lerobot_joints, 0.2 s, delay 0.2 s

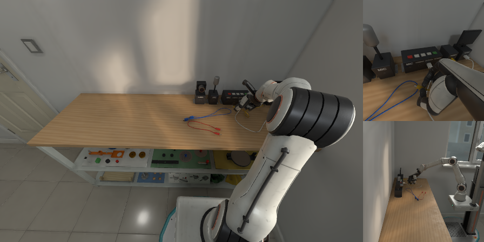R joints 27 21 95 19 38 -10, 711 -201 58, 15 43 -89, 80 -59 -15, 0, tips 25 52 154, 26 78 157, 9 64 89, -15 61 79, -31 59 72. Torso joints 365. Base. Camera 23 158 614, 71 2 -71, 3 -100 0
{"j1.pos": 26.7, "j2.pos": 21.4, "j3.pos": 95.2, "j4.pos": 19.4, "j5.pos": 37.9, "j6.pos": -9.9, "grip.pos": 0, "thumb_x.pos": 24.8, "thumb_y.pos": 52.4, "thumb_z.pos": 154.5, "index_x.pos": 26.5, "index_y.pos": 78.0, "index_z.pos": 156.6, "middle_x.pos": 9.1, "middle_y.pos": 63.9, "middle_z.pos": 88.8, "ring_x.pos": -14.5, "ring_y.pos": 60.6, "ring_z.pos": 79.5, "little_x.pos": -31.1, "little_y.pos": 59.1, "little_z.pos": 72.4, "t1.pos": 364.8, "forward.pos": 0.0, "left.pos": 0.0, "turn_left.pos": 0.0}

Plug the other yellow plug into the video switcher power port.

{"j1.pos": 24.9, "j2.pos": 23.4, "j3.pos": 91.1, "j4.pos": -3.4, "j5.pos": 36.6, "j6.pos": 26.2, "grip.pos": 0, "thumb_x.pos": 25.8, "thumb_y.pos": 62.1, "thumb_z.pos": 150.3, "index_x.pos": 28.0, "index_y.pos": 69.6, "index_z.pos": 152.4, "middle_x.pos": 9.1, "middle_y.pos": 63.9, "middle_z.pos": 88.5, "ring_x.pos": -14.9, "ring_y.pos": 61.0, "ring_z.pos": 78.8, "little_x.pos": -30.1, "little_y.pos": 58.2, "little_z.pos": 73.1, "t1.pos": 364.8, "forward.pos": 0.0, "left.pos": 0.1, "turn_left.pos": 0.0}
